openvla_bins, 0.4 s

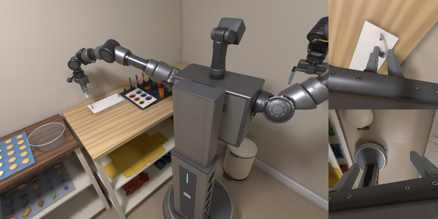R 716 -127 911, 7 81 59, 77 33 -54, 110. L -551 -123 1243, 7 81 59, -82 -29 49, 19. Base. Camera 754, -7 -81 -59

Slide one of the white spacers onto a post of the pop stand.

128 128 128 128 128 128 255 133 148 138 131 127 130 30 128 128 128
